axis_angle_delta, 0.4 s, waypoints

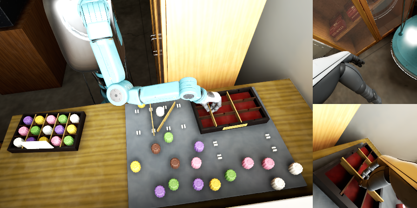R 425 -562 873, 6 -7 -100, 99 -8 7, 0, tips 15 39 124, 21 55 125, 4 54 126. L 40 350 493, -34 0 -94, -94 0 34, 96, tips 15 12 123, 21 -106 124, 4 -106 125. Base. Camera 78 -991 1642, 13 57 -81, 95 -31 -6

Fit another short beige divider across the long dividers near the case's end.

right position: 0.0 0.0 -1.0; rotation: 0.99 -0.10 0.01 1.6; gripper: 0.0; thumb: 0.0 0.6 -0.2; index: 0.0 -0.3 -0.1; middle: 0.0 -0.3 -0.1
left rotation: -0.34 -0.84 -0.42 0.4
base: 0.0 0.0 0.0
